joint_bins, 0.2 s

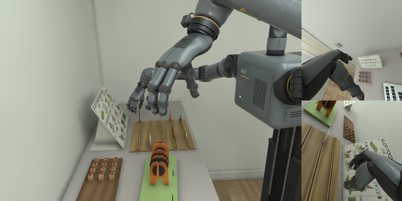R joints 2 69 5 84 89 -66 -61, 523 -569 156, 12 -21 -97, 69 72 -7, 46, tips 17 15 124, 26 77 125, 6 78 124, -15 78 121. L joints 99 96 -66 95 -95 91 -134, 541 334 532, 0 0 -100, -91 -42 0, 96, tips 17 13 122, 29 -106 123, 6 -107 125, -18 -107 121. Torso joints 770. Base. Camera 674 789 701, -16 -93 -34, -98 19 -4

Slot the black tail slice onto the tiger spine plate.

148 129 127 88 140 108 71 71 128 131 128 127 122 128 128 123 128 129 122 128 128 128 128 128 128 128 128 255 128 128 128 128 128 128 128 128 128 128 128 128 128 128 128 128
